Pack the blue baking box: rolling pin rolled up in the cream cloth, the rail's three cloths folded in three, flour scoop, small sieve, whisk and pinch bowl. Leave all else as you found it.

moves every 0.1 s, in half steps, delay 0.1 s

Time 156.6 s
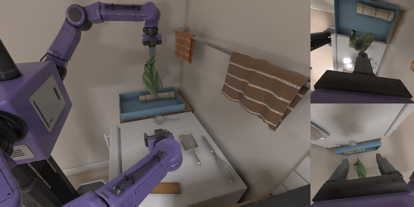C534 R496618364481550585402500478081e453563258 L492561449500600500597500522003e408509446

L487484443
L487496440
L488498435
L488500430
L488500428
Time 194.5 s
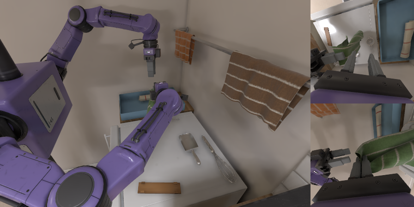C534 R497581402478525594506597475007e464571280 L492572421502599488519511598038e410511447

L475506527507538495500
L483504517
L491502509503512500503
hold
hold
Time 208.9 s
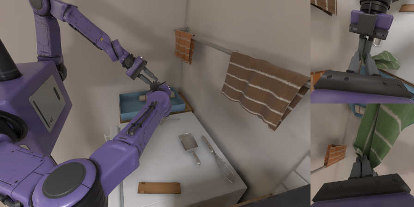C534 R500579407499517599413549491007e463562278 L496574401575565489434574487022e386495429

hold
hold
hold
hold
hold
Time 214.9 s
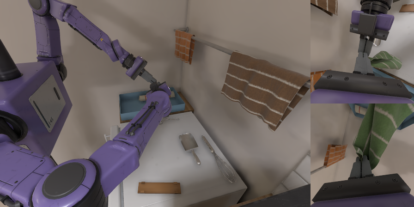C534 R500579407499517599413549491007e463562278 L497573401576565490434574487002e386494428

hold
hold
hold
R500498500501502502506
hold
R500500500500500500512 L500500500
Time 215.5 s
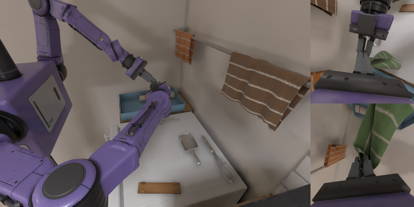C534 R500579407500517599413549492013e463562278 L496574401575565490434574487002e386495428

hold
R500500500500500500503
R499498488
R499492471500500500503
R499488457
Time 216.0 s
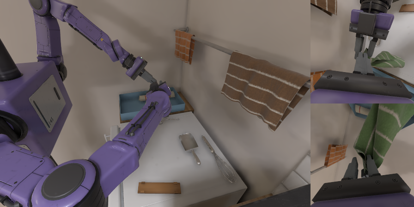C534 R500579406500517599413548492032e463562277 L497574401575565489434574487002e386495429

R500488448
R499492450 L500494500505504504500e510510549
R500494451500500500504 L500484503513510511500
R500498456499498506500 L500476510519516516500
R499500461498498511500 L500472514522520521500
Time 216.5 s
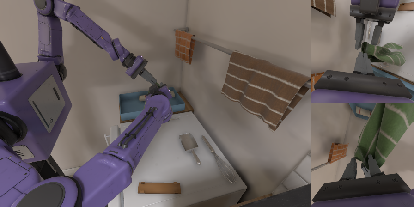C534 R500577396500516599413549492036e460562270 L497572401573567490432573491002e388496435

R499504464499496516500 L499470516523522523500
R498508462498494518500 L497470510525524524500
R498512460499494520500 L496468508523524525500
R498516462499494520503 L497468507523524525500e530526525
R497520465499494520500 L497468510525524524500e529520514
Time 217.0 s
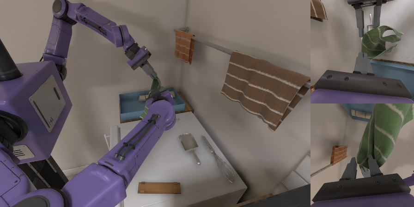C534 R500578389495517598408539489036e457562265 L496566403560579491422561513002e393503451

R499524467499494520503 L498468511525524524500
R500528468498494521500 L498468511523522523500
R498530470498494521500 L498468511523522523500
R498532470499494520500 L498468511523522523500
R498538470499494520500 L498466511525524524500
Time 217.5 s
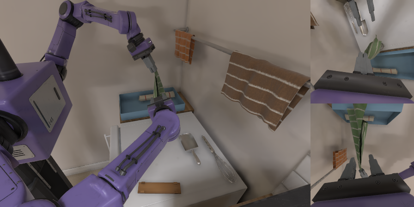C534 R499583382489517598404525485040e456564262 L496560406546589497417544535002e399506451

R498542472499494520500 L498468511525524524500
R497546475499494520503 L498468511526524523500
R498550477498494521500 L500474510528538519500
R498554480498494521500 L499484506529560514500e526516499
R499556481498496521500 L500492503531582510500e524524517
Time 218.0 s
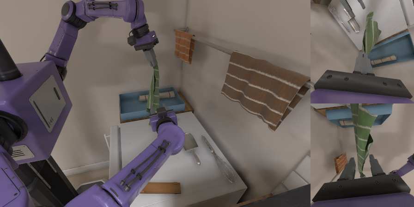C534 R499592377483515597402511481043e455567261 L496554408532595506421523557002e404506446

R497560485499496520500 L500498503532594507500e523528525
R497550490499496516500 L500498503532598507500
L500498503532600507500
L500500500533600509500e522528524
L500500500533602509500
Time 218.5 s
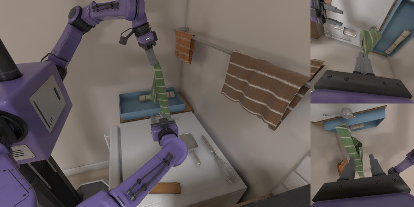C534 R499602374479514597402500478043e455571262 L496553408531595506471503596002e408511449

L500500500533602509500
L500500503532602507500
L498500501532602507500e518530519
L499500498532602507500
L499500498532602507500
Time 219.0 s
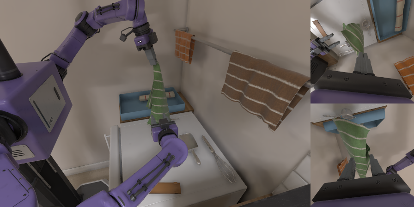C534 R499602374478514597402500478043e455571262 L496553408530595506540481590002e412516453

L500500500532602507500e519530513
L500500500532602507500
L500500500532600507500
L500500500526582506500e517526507
R500500500 L500500500517552503500
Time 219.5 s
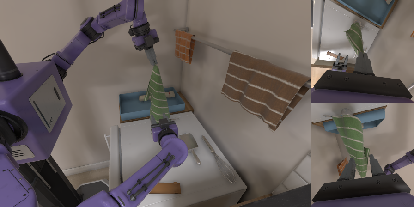C534 R499602374478514597402500478043e455571262 L496553408530595506588470538002e416522456

hold
hold
L498500501
hold
hold
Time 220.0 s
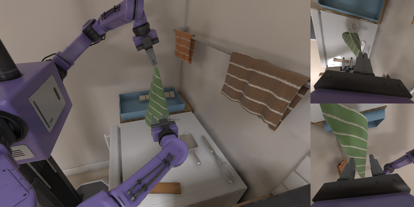C534 R499602374478514597402500478043e455571262 L496553408530595506593469521002e418524457

hold
hold
hold
hold
hold
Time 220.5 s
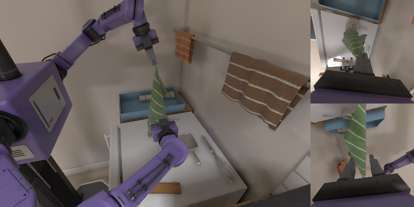C534 R499602374478514597402500478043e455571262 L496553408530595506593469522002e418524457

hold
hold
hold
hold
hold
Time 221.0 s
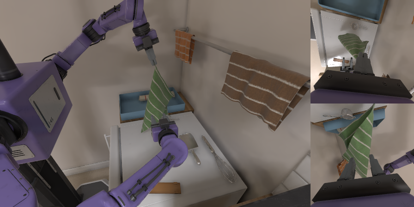C534 R499602374478514597402500478043e455571262 L496553408530595506593469522002e418524457

hold
hold
hold
hold
hold
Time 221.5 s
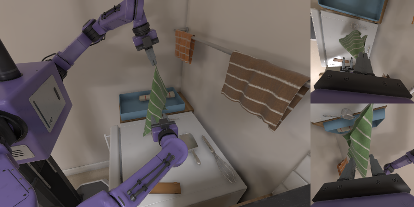C534 R499602374478514597402500478043e455571262 L496553408530595506593469522002e418524457

hold
hold
hold
hold
hold
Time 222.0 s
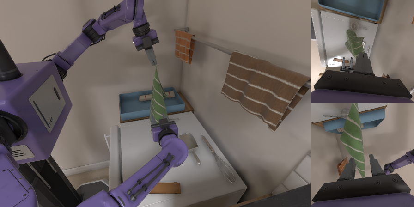C534 R499602374478514597402500478043e455571262 L496553408530595506593469522002e418524457

hold
hold
hold
hold
hold
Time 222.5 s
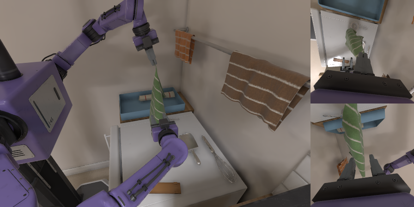C534 R499602374478514597402500478043e455571262 L496553408530595506593469522002e418524457

hold
hold
hold
hold
hold
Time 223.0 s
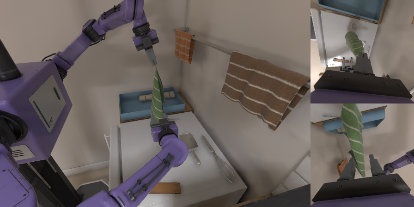C534 R499602374478514597402500478043e455571262 L496553408530595506593469522002e418524457

hold
hold
hold
hold
hold
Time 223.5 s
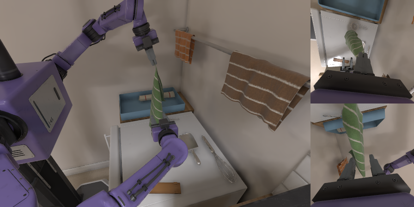C534 R499602374478514597402500478043e455571262 L496553408530595506593469522002e418524457

hold
hold
hold
hold
hold
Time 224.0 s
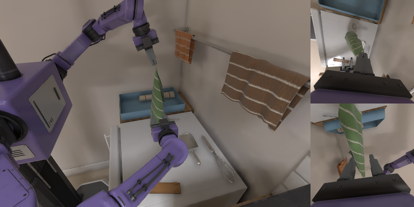C534 R499602374478514597402500478043e455571262 L496553408530595506593469522002e418524457

hold
hold
hold
hold
hold
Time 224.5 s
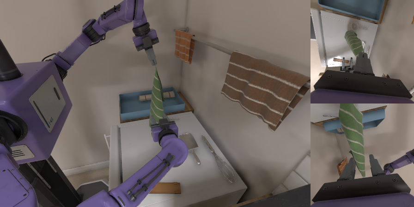C534 R499602374478514597402500478043e455571262 L496553408530595506593469522002e418524457

hold
hold
hold
hold
hold
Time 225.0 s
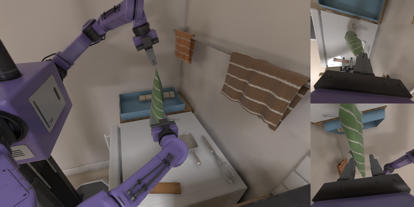C534 R499602374478514597402500478043e455571262 L496553408530595506593469522002e418524457

hold
hold
hold
hold
hold
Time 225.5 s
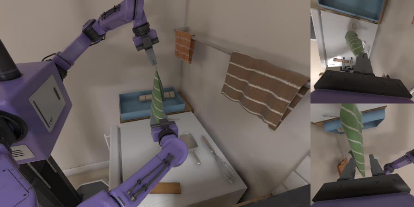C534 R499602374478514597402500478043e455571262 L496553408530595506593469522002e418524457

hold
hold
hold
hold
hold
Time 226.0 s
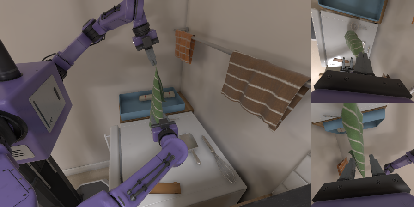C534 R499602374478514597402500478043e455571262 L496553408530595506593469522002e418524457

hold
hold
hold
hold
hold
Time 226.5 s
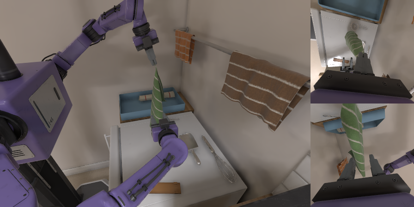C534 R499602374478514597402500478043e455571262 L496553408530595506593469522002e418524457

hold
hold
hold
hold
hold
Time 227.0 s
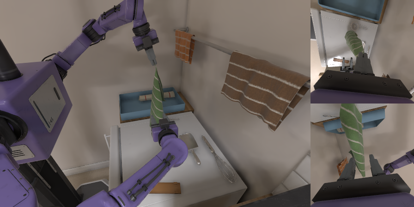C534 R499602374478514597402500478043e455571262 L496553408530595506593469522002e418524457

hold
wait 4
R502498499497500500500 L500498500504514502500
R503498498494500499500 L498498501508530504500
R503496498492500499500 L498498501511540505500
R503498498492500499500 L498498501511544505500
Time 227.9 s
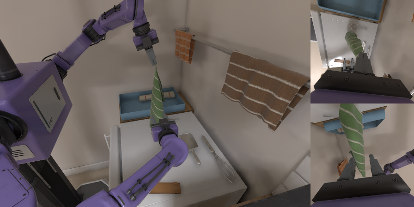C534 R499602374478515596402500478043e455571262 L496553408529595506594470516002e418525457

R503496498492500499500 L498498501511546505500
R505496497492500499500 L498498501511546505500
R504496495490500497500 L498500501511546505500e511520505
R504496495490500497500 L498500501511546505500
R502496496490500497500 L500500503511546505500
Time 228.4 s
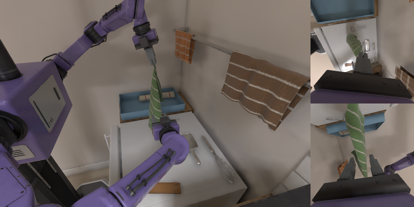C534 R500601373479521595402500478043e456568262 L495553408528596504595473484002e419527457

R503496498490500497500 L498498504511546505500
R503496498492500499500 L497498502511546505500
R503496498490500500500 L497498502511546505500
R504496495489500498500 L498498501511546505500
R504496495490500497500 L498498501511546505500e513518498
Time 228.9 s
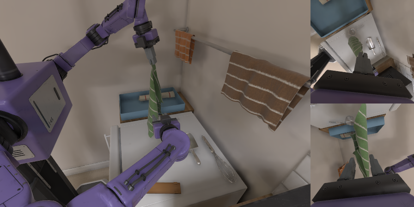C534 R501600373479527594402500478043e456565262 L495553409526597503586478453002e421530458

R504496495490500497500 L498500501511546505500
R503496498492500499500 L498500501509546506500
R503498498 L498498501511546505500
R502498499 L497498502512546506500
L497498502511546505500
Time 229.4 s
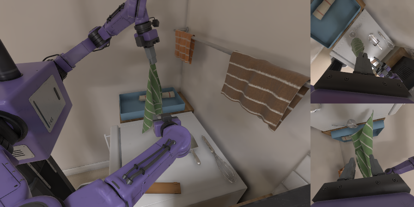C534 R501600372480533592402500478043e456562262 L495553409523597502567485427002e423533457

L497498502511546505500
L498500501511546505500
L498498501511546505500
L498498501511546505500e511512492
L498498504511546505500
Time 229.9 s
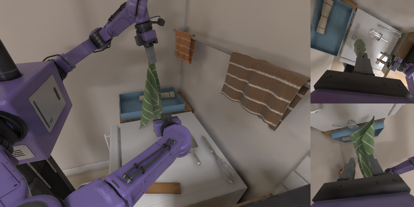C534 R501600372480534592402500478043e456562262 L494552409520598502541493409002e424534457

L498498504511546505500
L498500504512544506500
L497500502512544506500
L497498502511544505500e504500495
L498498501507532503500
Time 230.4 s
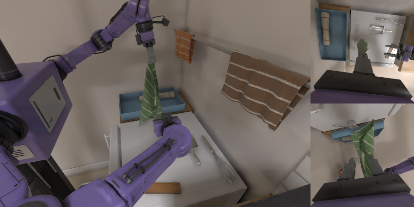C534 R501600372479534592402500478043e456562262 L494552410518598504511502401002e426536455

hold
hold
hold
hold
hold
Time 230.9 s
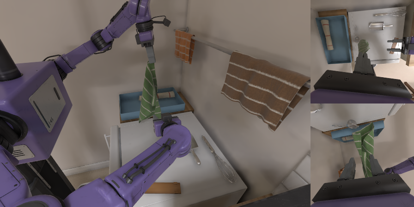C534 R501600372480534592402500478043e456562262 L494552410517598504497505400002e426536455

hold
hold
hold
hold
hold
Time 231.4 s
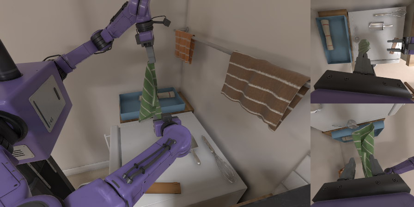C534 R501600372479534592402500478043e456562262 L494552410517598504497505400002e426536455

hold
hold
hold
hold
hold
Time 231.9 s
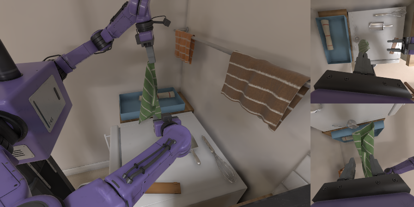C534 R501600372479534592402500478043e456562262 L494552410517598504497505400002e426536455

hold
hold
hold
hold
hold
hold
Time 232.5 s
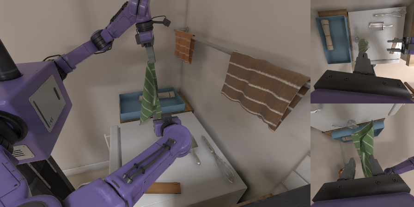C534 R501600372479534592402500478043e456562262 L494552410517598504497505400002e426536455

hold
hold
hold
hold
hold
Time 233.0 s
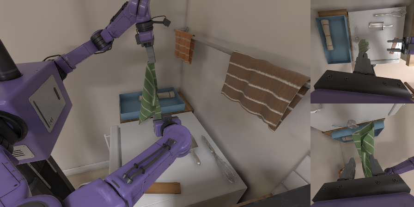C534 R501600372479534592402500478043e456562262 L494552410517598504497505400002e426536455

hold
hold
hold
hold
hold
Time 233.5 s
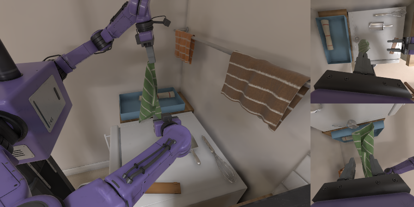C534 R501600372479534592402500478043e456562262 L494552410517598504497505400002e426536455

R496498505500502500500 L497500500500492500500
R494496512500502500497 L497500500500482500500
R492494516500504500500 L494500499500474500500
R492494516500504500500 L494500499500470500500
R492494516500504500500 L494500499501470502500
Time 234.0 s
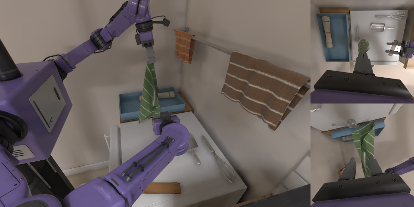C534 R501599374481534592402500480040e456562263 L493552410517598506507505400002e426535455

R491494519502504499500 L494498499500468500500
R491494519502504499500 L494500499500468500500
R491494519502506499496 L494498499500468500500
R490494517 L493500500500468500500
R492494516501506502496 L493498500500468500500
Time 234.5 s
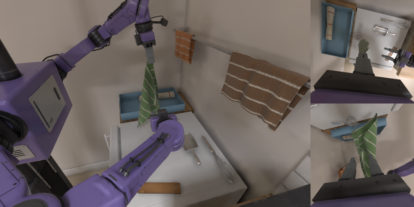C534 R499598377484533593402500483036e456561263 L492552410515598509528505404002e424531454

R492494516 L494500499500468500500
R491494519501504502500 L494500499500468500500
R493494517502504499500 L493500497500468500500
R491494519502504499496 L493500497500468500500
R490494517502506499500 L493498497500468500500
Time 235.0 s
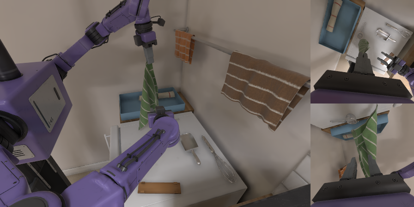C534 R497597380486532594401500486030e456560263 L491552410512598512548505413002e423527452

R490494517 L494498499500468500500
R492494516501506502500 L494498499500468500500
R493494517501504502497 L494500499500470500500
R493494517501504502500 L493500497500470500500e497490492
R493494517500504500500e501502502 L493500497500468500500
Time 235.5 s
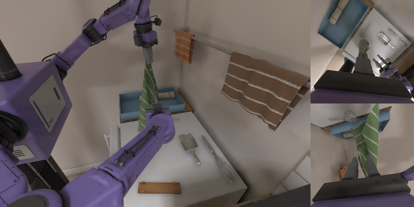C534 R496596384489532594401500489027e457560264 L490552409509598515566505425002e421523450

R492494516502506499500 L493500497500468500500
R492494516 L494500499500470500500
R494496512 L496498501500478500500
hold
hold
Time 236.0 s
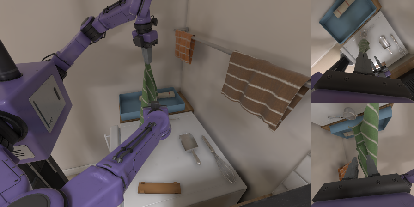C534 R494595387492531595400500492027e457560264 L489552409506598516579505439002e420521448

hold
hold
L499500498
hold
hold
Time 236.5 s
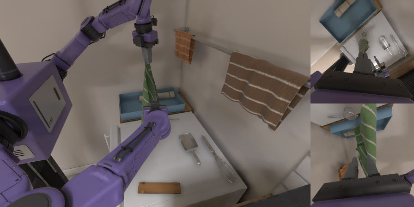C534 R494595387492531595400500492027e457560264 L489552409506598516580505440002e420521448

hold
hold
hold
hold
hold
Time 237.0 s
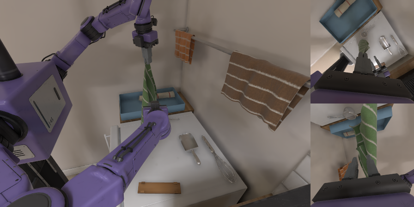C534 R494595387492531595400500492027e457560264 L489552409506598516580505440002e420521448

hold
hold
hold
hold
hold
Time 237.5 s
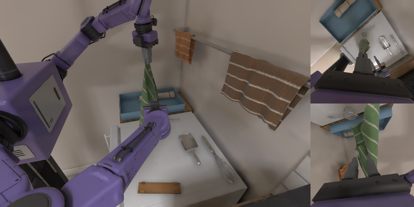C534 R494595387492531595400500492027e457560264 L489552409506598516580505440002e420521448

hold
hold
hold
hold
hold
hold
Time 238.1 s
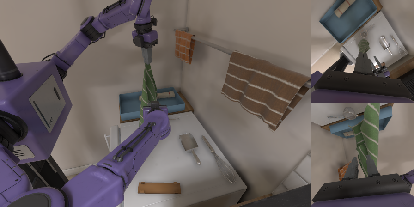C534 R494595387492531595400500492027e457560264 L489552409506598516580505440002e420521448

hold
hold
hold
hold
hold
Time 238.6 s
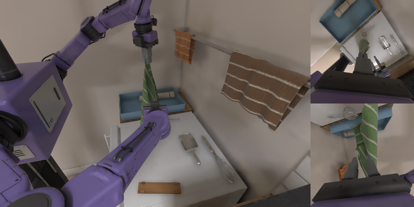C534 R494595387492531595400500492027e457560264 L489552409506598516580505440002e420521448

hold
hold
R503502515500498500500
R509504530
R513506542500496500500
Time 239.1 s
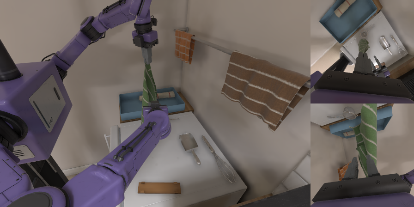C534 R494595388492531595400500491027e457560265 L489552409506598516580505440002e420521448

R514506547500494500500
R511508546500494500500
R506508543500494500500
R502508540
R499508537
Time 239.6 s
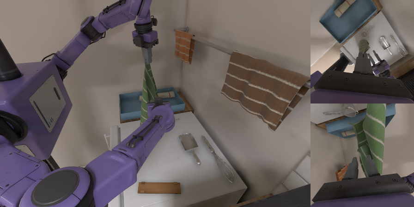C534 R497597397488531594401500487027e462561273 L489552409506598516580505440002e420521448

R497510537
R497510537
R494512536
R494512533
hold
